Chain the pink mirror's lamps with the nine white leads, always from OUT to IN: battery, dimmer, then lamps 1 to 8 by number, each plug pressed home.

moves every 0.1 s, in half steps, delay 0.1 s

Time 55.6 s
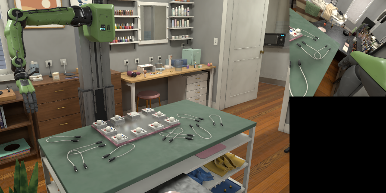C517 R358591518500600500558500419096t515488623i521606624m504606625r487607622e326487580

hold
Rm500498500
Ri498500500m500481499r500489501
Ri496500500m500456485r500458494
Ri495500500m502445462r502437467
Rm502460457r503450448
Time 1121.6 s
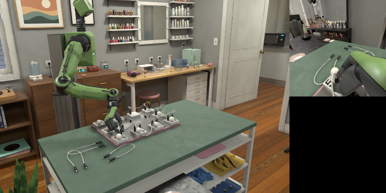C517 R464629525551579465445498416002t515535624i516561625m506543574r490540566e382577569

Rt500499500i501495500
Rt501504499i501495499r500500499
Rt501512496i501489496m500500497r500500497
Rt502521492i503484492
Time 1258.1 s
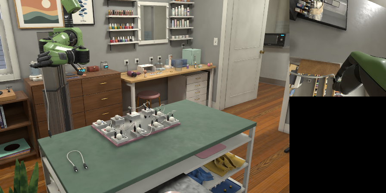C517 R376539507404525486505464407000t514536625i516558626m507544566r490542558e362525580

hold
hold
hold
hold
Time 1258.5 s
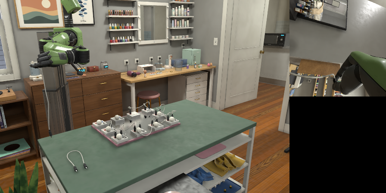C517 R376539507404525486505464407000t514536625i516558626m507544566r490542558e362525580

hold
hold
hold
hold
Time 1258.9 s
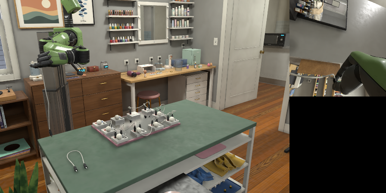C517 R376539507404525486505464407000t514536625i516558626m507544566r490542558e362525580

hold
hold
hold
R506500495496496495500
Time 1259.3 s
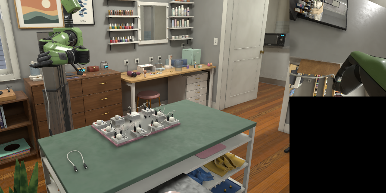C517 R376539507404525486505464407000t514536625i516558626m507544566r490542558e362525580

R513500487492490491500
R519500482490486488500
R522500479487486485500
R526506478486484480500
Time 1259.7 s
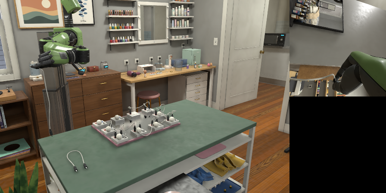C517 R379540504407530478508459409000t514536625i516558626m507544566r490542558e362525580

R529516479484482477500
R530532483485484473500
R528548490487486472500
R527562501490488469500
